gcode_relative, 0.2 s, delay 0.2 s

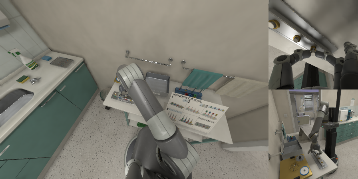R 451 428 60, -15 -11 -98, 61 -79 0, 10, tips 0 -18 157, 30 105 171, 0 15 160, -30 105 171. Base. Camera 8 181 904, 54 19 -82, 33 -95 0

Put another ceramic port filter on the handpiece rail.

G91 G1 X-0.5 Y-0.9 Z-2.4 A0.0 B0.0 C0.0 S0.0
